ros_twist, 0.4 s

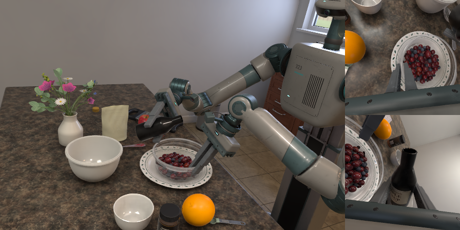R 784 6 150, 65 68 -34, 49 -4 87, 58. L 675 128 69, 34 -23 -91, 10 -96 28, 10. Camera 1100 776 588, -41 -82 -41, -91 40 11

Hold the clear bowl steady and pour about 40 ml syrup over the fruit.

right_twist: {linear: {x: 0.011, y: -0.005, z: 0.004}, angular: {x: -0.19, y: -0.40, z: 0.00}}
right_gripper: {position: 0.048}
left_twist: {linear: {x: 0.000, y: 0.000, z: 0.000}, angular: {x: 0.00, y: 0.00, z: 0.00}}
left_gripper: {position: 0.008}
